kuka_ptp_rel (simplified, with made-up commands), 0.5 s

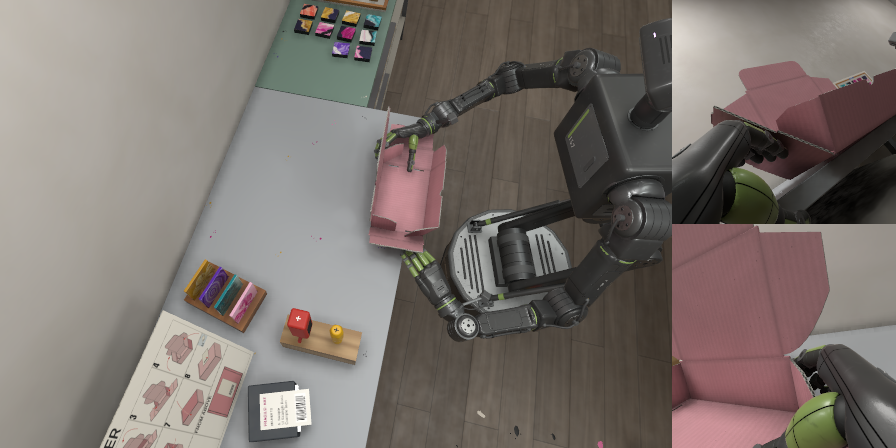R joints 21 39 -36 104 30 -14 66, 549 -99 878, 37 81 -46, 89 -17 43, 87, tips 27 -4 125, 20 98 124, 4 98 125, -12 92 122, -28 93 107. L joints 11 22 9 84 115 -67 -83, 506 205 858, 46 -74 -49, -26 41 -87, 62, tips 16 -17 126, 21 -91 128, 4 -97 126, -12 -102 122, -28 -101 104. Torso joints 361. Base. Camera 717 649 2025, 1 -43 -90, -100 1 -1

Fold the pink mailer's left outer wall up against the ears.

R: GRIP(90.4)
L: PTP_REL {A1 -0.11, A2 0.36, A3 -0.21, A4 0.81, A5 -0.66, A6 0.65, A7 1.13}
L: GRIP(92.1)
L: SET_index({index_x -0.6, index_y -3.4, index_z 0.1})
L: SET_middle({middle_x -0.1, middle_y -0.1, middle_z 1.0})
